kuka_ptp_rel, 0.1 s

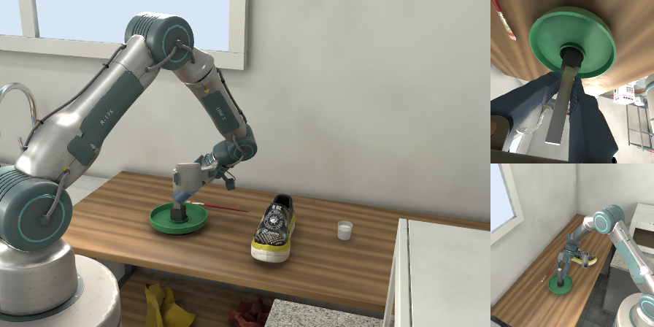R joints 14 45 97 42 66 -144, 559 26 93, -13 67 -73, -98 -21 -2, 19. Torso joints 266. Base. Camera -512 -687 692, 84 41 -36, 44 -90 3

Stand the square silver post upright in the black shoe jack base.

PTP_REL {A1 -0.17, A2 0.04, A3 -0.04, A4 -0.18, A5 -0.09, A6 0.38}
GRIP(47.5)
